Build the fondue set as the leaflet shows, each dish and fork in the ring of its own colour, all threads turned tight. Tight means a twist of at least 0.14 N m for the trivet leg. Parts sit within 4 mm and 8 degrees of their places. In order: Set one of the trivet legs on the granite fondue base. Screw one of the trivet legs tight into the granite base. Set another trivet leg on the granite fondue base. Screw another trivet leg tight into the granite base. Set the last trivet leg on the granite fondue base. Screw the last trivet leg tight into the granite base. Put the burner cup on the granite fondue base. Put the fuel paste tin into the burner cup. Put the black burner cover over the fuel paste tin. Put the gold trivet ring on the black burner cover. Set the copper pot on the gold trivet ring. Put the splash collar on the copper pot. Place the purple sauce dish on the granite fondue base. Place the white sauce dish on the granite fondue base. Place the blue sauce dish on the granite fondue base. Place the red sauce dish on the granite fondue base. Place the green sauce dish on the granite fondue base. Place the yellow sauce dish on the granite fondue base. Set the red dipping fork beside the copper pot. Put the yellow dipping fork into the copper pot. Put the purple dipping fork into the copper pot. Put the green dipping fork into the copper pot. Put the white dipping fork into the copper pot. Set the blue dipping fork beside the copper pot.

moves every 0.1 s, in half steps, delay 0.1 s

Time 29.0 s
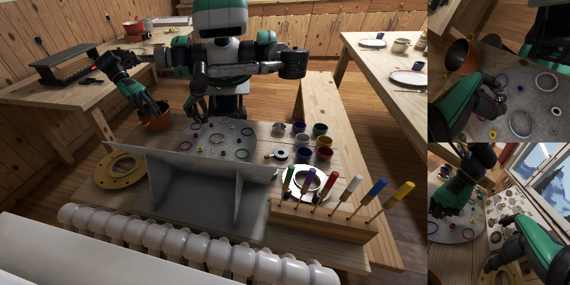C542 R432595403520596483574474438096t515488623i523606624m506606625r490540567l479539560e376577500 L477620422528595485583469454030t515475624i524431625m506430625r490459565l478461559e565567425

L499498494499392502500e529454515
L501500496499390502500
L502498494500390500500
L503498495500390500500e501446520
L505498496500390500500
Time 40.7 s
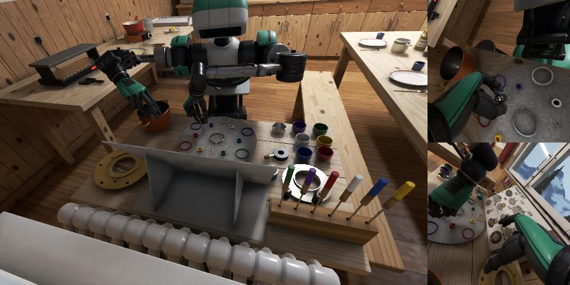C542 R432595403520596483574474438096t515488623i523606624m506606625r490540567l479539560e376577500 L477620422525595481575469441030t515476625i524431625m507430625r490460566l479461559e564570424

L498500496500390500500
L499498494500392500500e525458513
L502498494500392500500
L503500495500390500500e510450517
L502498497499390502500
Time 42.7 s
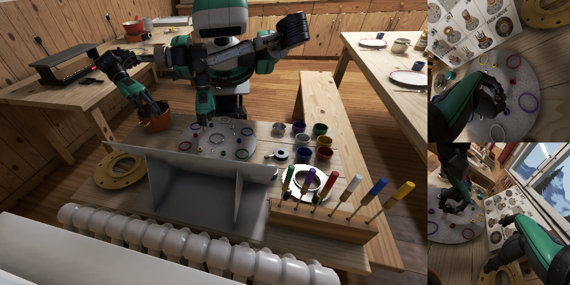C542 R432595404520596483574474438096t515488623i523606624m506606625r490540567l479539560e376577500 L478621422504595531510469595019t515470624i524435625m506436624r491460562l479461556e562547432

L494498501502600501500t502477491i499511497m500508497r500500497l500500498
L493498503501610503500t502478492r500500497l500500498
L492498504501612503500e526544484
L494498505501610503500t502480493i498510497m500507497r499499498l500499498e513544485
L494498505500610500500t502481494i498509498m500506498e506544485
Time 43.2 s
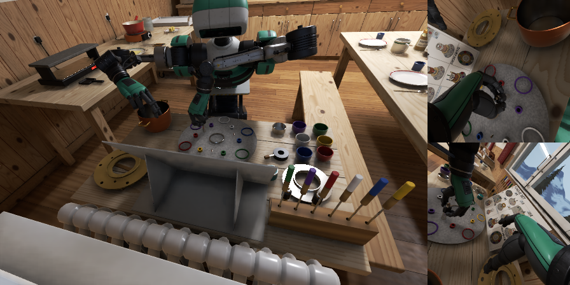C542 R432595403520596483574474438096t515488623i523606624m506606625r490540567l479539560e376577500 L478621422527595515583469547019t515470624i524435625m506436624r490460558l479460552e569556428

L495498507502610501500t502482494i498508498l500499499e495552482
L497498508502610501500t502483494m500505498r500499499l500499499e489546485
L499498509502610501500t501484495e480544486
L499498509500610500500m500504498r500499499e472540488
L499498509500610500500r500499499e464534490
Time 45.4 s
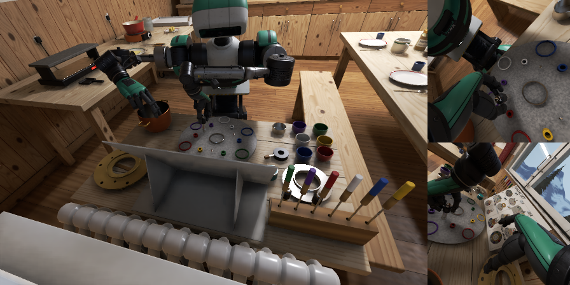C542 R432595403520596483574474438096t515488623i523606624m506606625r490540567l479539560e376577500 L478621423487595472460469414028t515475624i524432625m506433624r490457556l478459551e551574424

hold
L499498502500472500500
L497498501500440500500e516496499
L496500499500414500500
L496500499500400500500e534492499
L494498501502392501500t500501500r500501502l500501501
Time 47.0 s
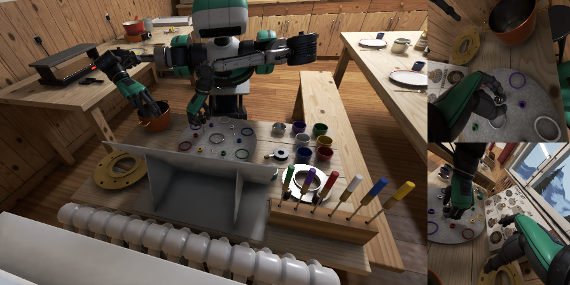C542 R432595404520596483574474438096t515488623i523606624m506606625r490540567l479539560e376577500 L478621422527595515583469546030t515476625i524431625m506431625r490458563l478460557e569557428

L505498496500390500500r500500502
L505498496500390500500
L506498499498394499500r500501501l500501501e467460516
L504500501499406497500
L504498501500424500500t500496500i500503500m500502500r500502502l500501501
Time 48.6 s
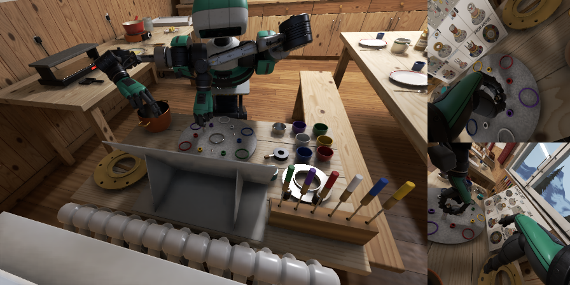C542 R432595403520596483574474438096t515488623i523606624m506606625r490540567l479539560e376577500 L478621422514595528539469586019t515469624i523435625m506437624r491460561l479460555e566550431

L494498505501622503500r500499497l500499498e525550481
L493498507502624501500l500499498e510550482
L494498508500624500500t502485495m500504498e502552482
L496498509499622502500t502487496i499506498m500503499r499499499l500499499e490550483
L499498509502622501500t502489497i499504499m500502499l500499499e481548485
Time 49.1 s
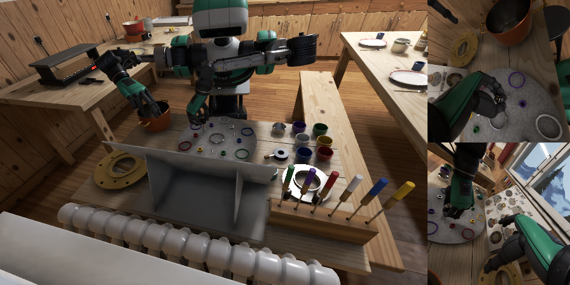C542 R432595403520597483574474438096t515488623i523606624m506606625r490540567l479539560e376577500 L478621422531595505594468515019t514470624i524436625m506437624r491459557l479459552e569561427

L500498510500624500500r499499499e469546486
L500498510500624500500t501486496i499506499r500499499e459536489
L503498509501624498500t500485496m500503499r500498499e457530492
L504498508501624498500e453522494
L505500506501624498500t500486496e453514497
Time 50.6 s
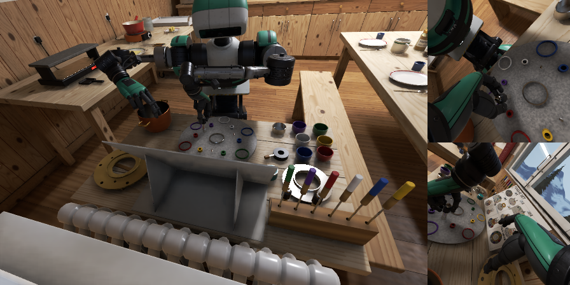C542 R432595403520596483574474438096t515488623i523606624m506606625r490540567l479539560e376577500 L478621423487595472461469413026t516474625i523432625m506434624r490457556l478458551e552573424

Lm500498500r500501502l500501501
Lr500502506l500501503
Lr500501504l500501503
Lt499500500m501499501r500502506l501502505
Lr500501505l500501503
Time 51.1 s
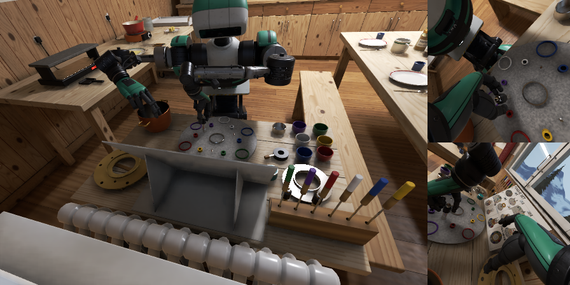C542 R432595403520596483574474438096t515488623i523606624m506606625r490540567l479539560e376577500 L478621423488595472461469413030t516476625i523431625m506432625r490458561l478460554e552573424

Ll500500503
Lr500500502l500500502
L500500500500496500500
L499500502500468500500l501500501
L496500502500436500500l501500501
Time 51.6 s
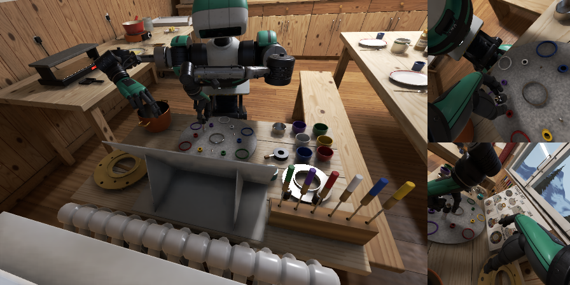C542 R432595403520596483574474438096t515488623i523606624m506606625r490540567l479539560e376577500 L478621423488595472463469412031t515476625i523431625m507431625r490460566l478461558e552574424

L494500501500406500500e527494499
L494498498500388500500
L494498498500380500500e545484502
L495500497499378502500
L496500495499378502500e547476506
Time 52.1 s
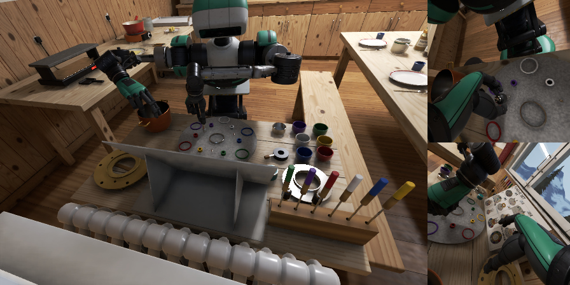C542 R432595403520596483574474438096t515488623i523606624m506606625r490540567l479539560e376578500 L477621422516595473547469417031t515476625i523431625m507431625r490460566l479461559e561571424

L498498496499378502500
L498498496500378500500e540458513
L499498494500378500500
L500498493500378500500e518448517
L503498495499378502500
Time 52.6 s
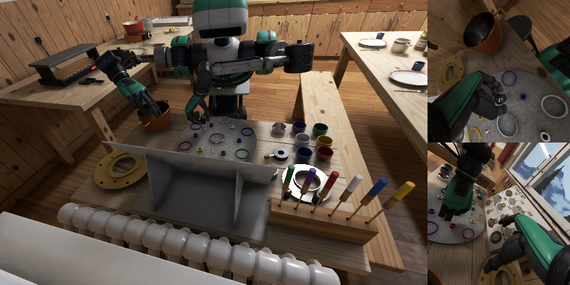C542 R432595403520596483574474438096t515488623i523606624m506606625r490540567l479539560e376578500 L477621422532595498595468494031t515476625i523431625m507431625r490460566l479461559e568563426

L505498496499378502500e498444521
L505500496500376500500
L505500496500376500500e469448520
L507500497500380500500
L506498499498394499500e463464516
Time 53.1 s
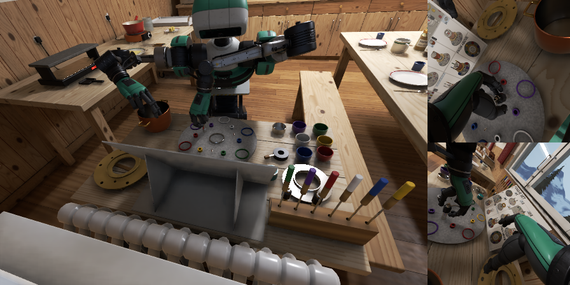C542 R432595403520597483574474438096t515488623i523606624m506606625r490540567l479539560e376578500 L478621421513595528540469586031t515476625i523431625m507431625r490460566l479461559e565548432

L504498501499414497500t500495500i500503500m500503500
L503498499501450498500t500493500i500505500m500505500
L500500500500482500500i500505500m500505500
Lt501491498i500504499m500504499e495494504
L500500500500506500500t502483495i499507498m499506497r500500497l500500498
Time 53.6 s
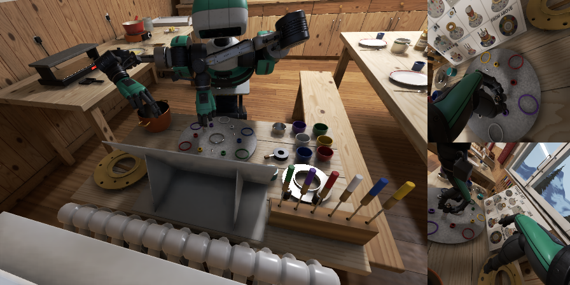C542 R432595403520597483574474438096t515488623i523606624m506606625r490540567l479539560e376578500 L478621421497595531493469595023t515472625i523434626m507435626r490460566l479461559e560545433

L497498501500532500500
L496498499500564500500t501487496i499505498m500504498r500500497l501500497
L494498501500594500500t501489497m500503499r500500497e533528487
L493498503502612501500l501499498
L492498504502620501500t501487496i500506499m500504499r500500497l500500498e531544483
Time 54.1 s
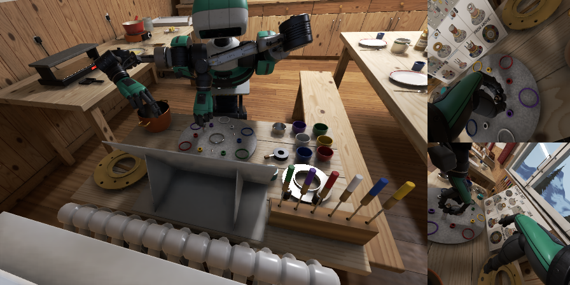C542 R432595403520596483574474438096t515488623i523606624m506606625r490540567l479539560e376577500 L478621422514595528540469586020t515470625i523434625m506436625r490460562l479461556e566550431

L494500505501622503500t501485495i499507498m500506498l500500498e527548482
L494498505499624502500r500499497l500500498e514548483
L494498508500624500500m500505498l500499498e501554481
L497498508500622500500r500499498l500499498e488552482
L499498509502622501500t501483495e480550484
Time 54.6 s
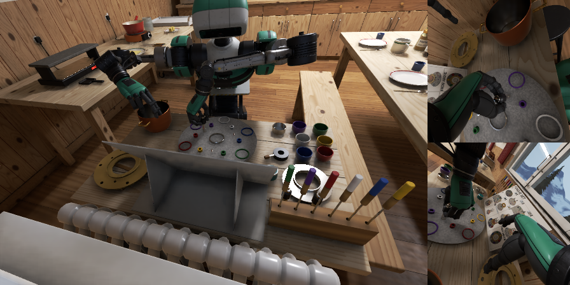C542 R432595403520597483574474438096t515488623i523606624m506606625r490540567l479539560e376578500 L478621422531595504594468515020t515471624i523435625m506437625r490459558l479460553e569560427

L500498510502624501500m500505498r499499499l500499499e470544487
L500498510500624500500t501482494i499507498m500506498e459536489
L502498508500624500500r500499499e457530492
L504498508501624498500r500499499
L505498506499624497500e451512498
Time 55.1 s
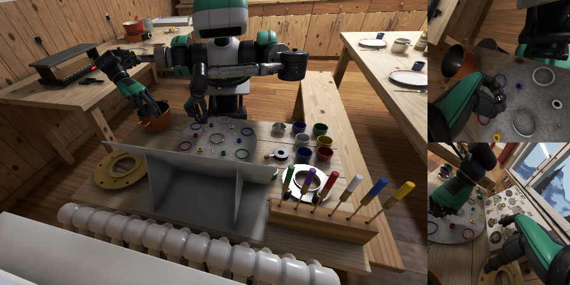C542 R432595403520597483574474438096t515488623i523606624m506606625r490540567l479539560e376577500 L478621422515595473548469418019t515470624i523435625m506437625r490458556l478458551e560573424

L505498506499620497500e456504501
L505498506499606497500e464502502
L505498503499586497500t499487496i500506499m500504498e474500502
L503496502499552497500t500495499i500502500m500501500
L502496504t500501500i500499500m500499500
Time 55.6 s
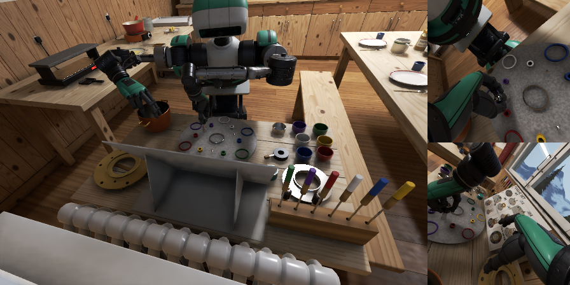C542 R432595403520597483574474438096t515488623i523606624m506606625r490540567l479539560e376577500 L478621422488595472464469412020t516471624i524435625m506437625r490457556l478458551e552573424

Lt500501500i499498500m500498500
Lt500501500i499498500m500498500
Lt500501500i500497500m500497500
Li500499500
Lt500501499i500501500
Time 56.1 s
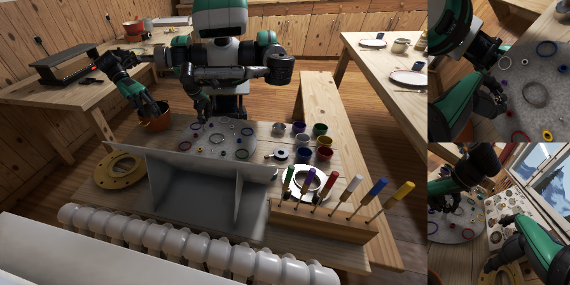C542 R432595403520596483574474438096t515488623i523606624m506606625r490540567l479539560e376577500 L478621423488595472461469413026t516474625i523432625m506434625r490457556l478458551e552573424

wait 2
L500500500
hold
Lt500499500
Lt500500501m500499500r500500501l500500501
Li501499500m500498500r500500503
L500498500499496502500l500501501
L499498502499472502500i500498500r500500503l501503503
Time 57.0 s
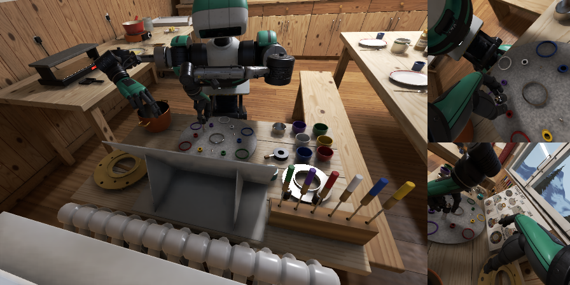C542 R432595403520596483574474438096t515488623i523606624m506606625r490540567l479539560e376577500 L478621423488595472461469413028t516475625i524433625m506431625r490458558l478459552e552573424

L497500501500444500500r500502506l500501503
L497500501500416500500i500499500l500501503e523498499
L496500499500400500500r500502503
L494498501500392500500m501500500r500500502l501500502e536488500
L494500498502390501500r500500502
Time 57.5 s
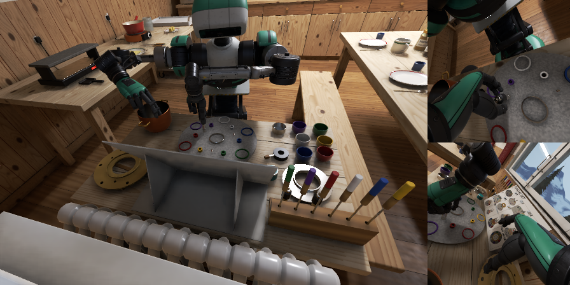C542 R432595403520596483574474438096t515488623i523606624m506606625r490540567l479539560e376577500 L477621423511595470530468410029t516475625i524431625m506431625r490460564l478461556e558573424

L495498497501390503500l501500502e543478505
L496498495499390502500l500500502
L498498496500390500500e535466509
L499500494500392500500l500500502
L500498493500392500500e527456514
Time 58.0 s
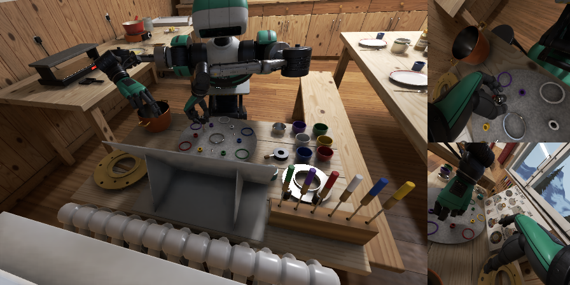C542 R432595404520596483574474438096t515488623i523606624m506606625r490540567l479539560e376577500 L477621422531595492591468475029t516475625i524431625m507431625r490460566l478461559e567566425

L502498494499390502500
L502498497500390500500
L504498498500390500500e499448519
L505500496500390500500
L505500496498390499500e479448520
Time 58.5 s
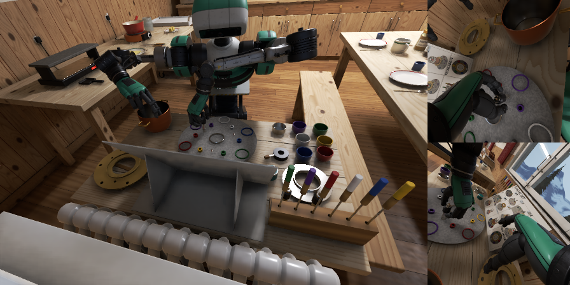C542 R432595403520596483574474438096t515488623i523606624m506606625r490540567l479539560e376577500 L478621422523595520572469562029t516475625i524431625m507431625r490460566l479461560e568553430

L505500496500390500500
L504498498500392500500e463458518
L504498501501406498500
L504498501499424497500t499496499i500502500m500502500
L503500499498456499500t499495499i500504500m500504500
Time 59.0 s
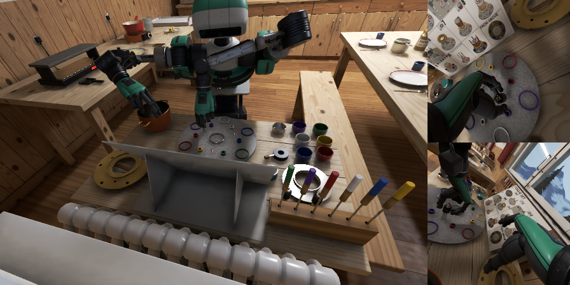C542 R432595403520596483574474438096t515488623i523606624m506606625r490540567l479539560e376577500 L478621422500595531499469595028t515474625i524432625m507432625r490460566l479461560e561544433

hold
L500500500500498500500t500501500i500501500m500501500
Lt501487497i499504499m499504499r500500499l500500499
Lt503473490i498511496m499511495r500500497l501500497
L500498500500504500500t504464484i498516494m499515493
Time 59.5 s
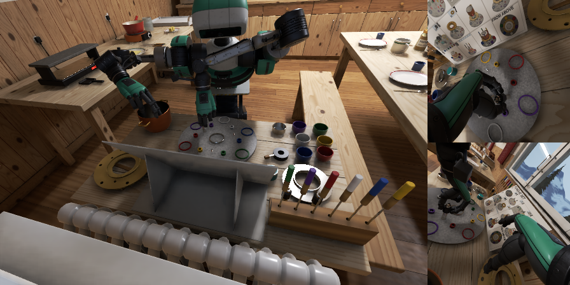C542 R432595404520596483574474438096t515488623i523606624m506606625r490540567l479539560e376577500 L478621422497595531492469595020t515470624i523435625m506436624r490460565l479461559e560544434

L498498499500530500500t504467486r500500497l501500497
L496498499500560500500i498516495r500500497e525514493
L496498499502590501500t504470488i498515496m500513495r500500497l500500498
L494498501502608501500t503472489i498513496m500511496r500500497l500500498e537536484
L493498503502614501500t503476491i498512496m500510496r500500497l500499498
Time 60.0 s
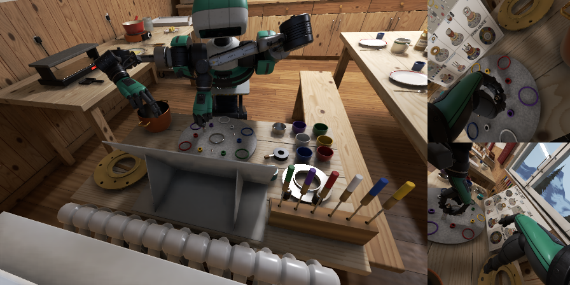C542 R432595403520596483574474438096t515488623i523606624m506606625r490540567l479539560e376577500 L478621422515595527545469584019t515469624i524435625m506437624r490460560l479461555e566549431

L492498504500616500500t503474490i498513496m500511496l500499498e526542484
L494498505502616501500t504467485i498516494m499514493r500499498l500499498e517548482
L495498507502616501500t504466484i498517494l500499498e505552482
L497498508502616501500t504464484i498519494m500517493r500499498e495552482
L497498508499618502500r499499499l500499499e484548484
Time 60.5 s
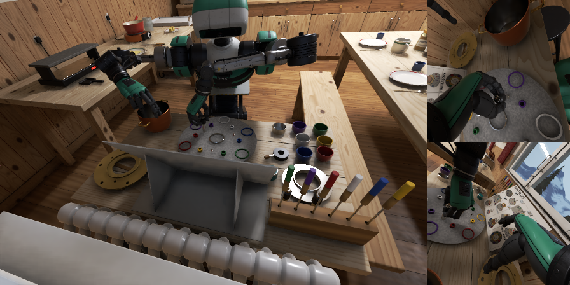C542 R432595403520596483574474438096t515488623i523606624m506606625r490540567l479539560e376577500 L478621422531595501595469504018t515469624i524436625m505437624r490459557l478459552e569561427

L499498509500618500500e474546485
L500498510501616498500t505463483r500498499e467540487
L500498510501616498500e461532490
L503498509501614498500e456522494
L504498508501602498500e459516496
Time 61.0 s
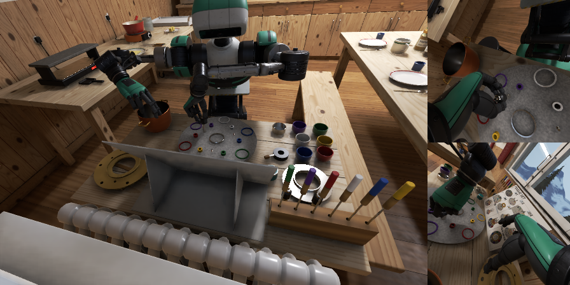C542 R432595403520597483574474438096t515488623i523606624m506606625r490540567l479539560e376578500 L477621422516595474553469421018t517470624i525437625m507438625r490457556l478458551e561571424

L504498508499582497500e467510499
L504498508499550497500e478504500
L504498505t498463483i496518493m498514492
hold
Lt496463483
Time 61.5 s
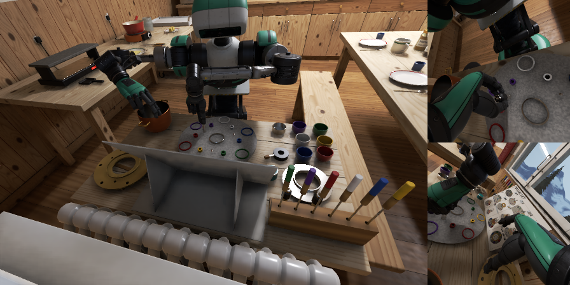C542 R432595403520597483574474438096t515488623i523606624m506606625r490540567l479539560e376577500 L477621422505595470519470407017t520470624i524436625m505440625r490457556l478458551e557573424

hold
hold
L502498504498510499500
L504498505498520499500t496463483
L504496505498524499500
L504496505499520497500
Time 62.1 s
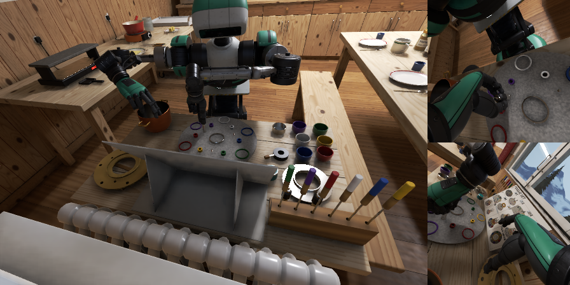C542 R432595403520597483574474438096t515488623i523606624m506606625r490540567l479539560e376577500 L477621422502595470511470405017t519469624i524436625m504440625r490457556l478458551e557573424

L504496505499514497500t494464483
hold
hold
L503498507497520498500
L503498507497540498500t492465483i497520492m502514492
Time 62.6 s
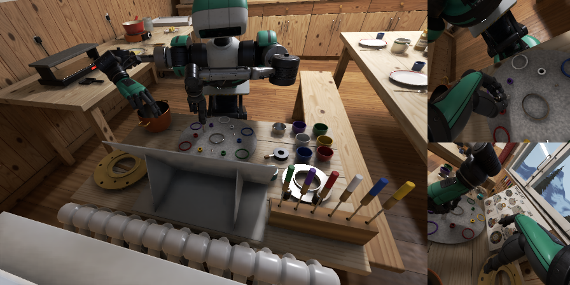C542 R432595403520597483574474438096t515488623i523606624m506606625r490540567l479539560e376577500 L477621422499595470500470405016t520469624i524435625m504440625r490457556l478458551e555574424

L504496505498546499500e484496501
L507496505499542497500
L507496505499528497500t488465483i497520493m501512493
hold
L505496503498504496500
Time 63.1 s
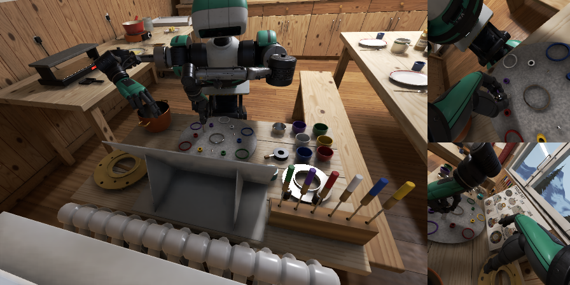C542 R432595403520596483574474438096t515488623i523606624m506606625r490540567l479539560e376577501 L477621422490595471475470408016t521469624i524435625m505441625r490457556l478458551e553574424

Lt487465483
Lt493472488i498515495m500508495
Lt496490498i499505499m500503499
Lt500501500i500499500m500499500
Lt500501500i500499500m500498500
L506496502t500501499i500498500m500497500
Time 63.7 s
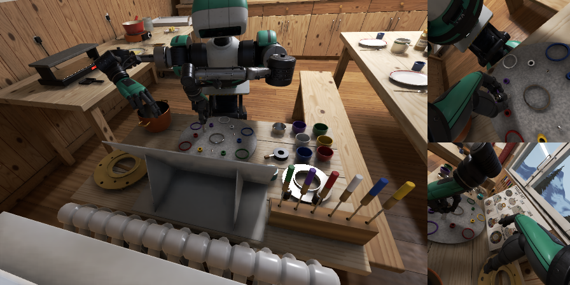C542 R432595403520596483574474438096t515488623i523606624m506606625r490540567l479539560e376577500 L477621423491595471474470408020t520472625i524434625m505440625r490457556l478458551e553574424

Lt500500499i500497500m500498500
Lt500504499i500494500m500493500r500501501l500501501
Lt497504500i500497500m501492500r500501502l500500503
Lt496503500i500499500r500502506l501502505
Lt497500500i500502500m501498500r500501504l500501503
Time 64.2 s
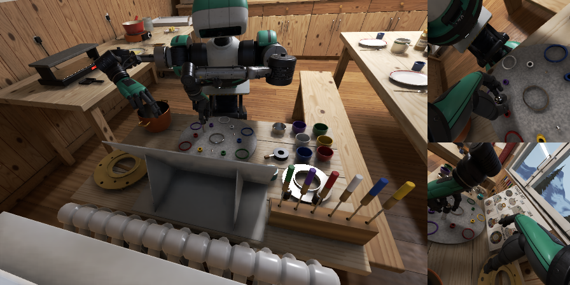C542 R432595403520596483574474438096t515488623i523606624m506606625r490540567l479539560e376577500 L478621423492595470474469409032t518476624i524429625m506431625r490458558l478459553e553573424

L500498500t498499500r500503504l501502503
L500486500r500502503l501501503
L500472500r500501503l501501503
L501458503
L501450503r500499501l500500501e499472504
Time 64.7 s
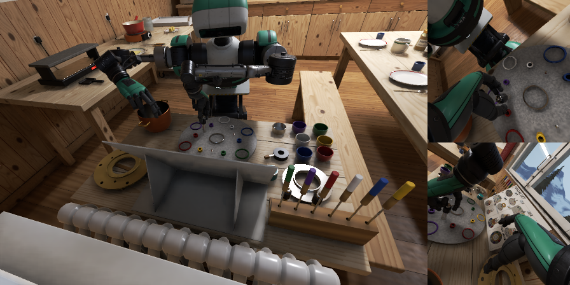C542 R432595403520596483574474438096t515488623i523606624m506606625r490540567l479539560e376577500 L478618422492595470474469409031t515476624i524431625m506430625r490461564l479461558e553572424

L500442500r500499501l500500501e495462507
L501440498e498452511
L500450500r500499501e498458511
L499468502e497472508
L500486500e498488503
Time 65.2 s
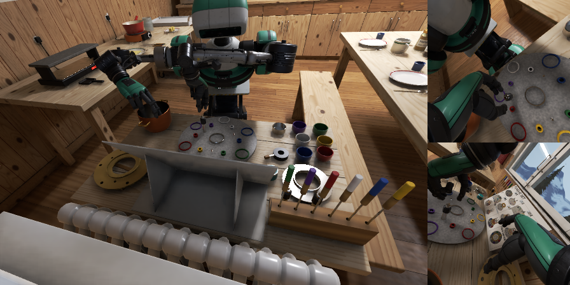C542 R432595404520596483574474438096t515488623i523606624m506606625r490540567l479539560e376577500 L478604423492595470474469409030t515476624i524431625m506430625r491460566l479461559e552562426

Le500500500
L500498500
hold
R501496503 L501496503
R501484503e501490503 L501484503e492532494
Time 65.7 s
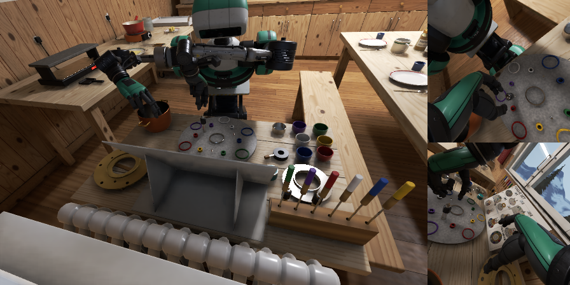C542 R432595403520596483574474438096t515488623i523606624m506606625r490540567l479539560e376578500 L478602423492595470474469409030t515476624i524431625m506430625r491459566l479461560e552562426

R499462504497500501500e501476503 L499464504497500501500e481554496
R502446504e503468499 L499448504e474542506
R501446506e503470495 L501446503e481500516
R499456502e505474493 L502456501e492472519
R499466497e506476495 L501466498e498460521
